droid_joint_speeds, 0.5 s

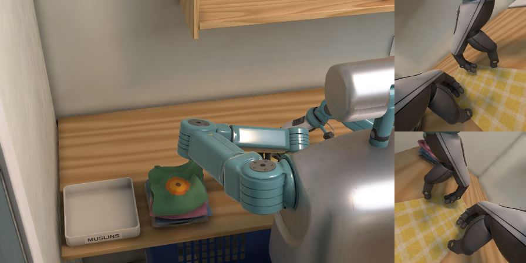R joints 49 15 -48 87 52 -70 -16, 509 -10 38, 0 0 -100, 46 89 0, 40, tips 15 19 124, 21 74 125, 4 74 125. L joints 80 21 -102 113 34 -95 113, 446 67 38, 0 0 -100, -96 -29 -1, 40, tips 15 -20 124, 21 -74 125, 4 -74 125. Torso joints 330. Base. Camera -742 553 1234, 75 -16 -64, -20 -98 1

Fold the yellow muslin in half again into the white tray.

[-0.05, -0.01, -0.02, -0.08, -0.02, 0.10, -0.07, 0.58, 0.000, 0.000, 0.000, 0.000, 0.000, 0.000, 0.000, 0.000, 0.000, -0.08, -0.01, -0.05, -0.08, -0.10, 0.07, 0.01, 0.59, 0.000, 0.000, 0.000, 0.000, 0.000, 0.000, 0.000, 0.000, 0.000, 0.000, 0.000, 0.000, 0.000]
